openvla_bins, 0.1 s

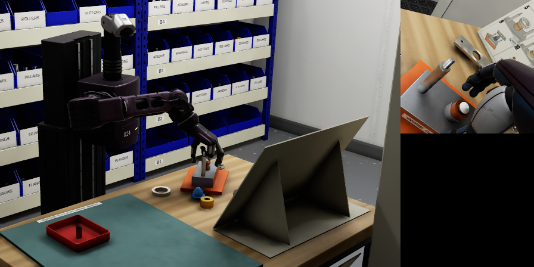R 16 80 1960, -4 95 31, 99 9 -14, 55, tips 12 5 105, 20 72 105, 5 73 106, -8 34 54, -18 33 49. Base. Camera 759, 4 -95 -31

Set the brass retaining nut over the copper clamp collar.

129 117 123 128 128 128 173 128 128 128 128 128 128 128 128 128 128 128 128 128 128 128 128 128 128
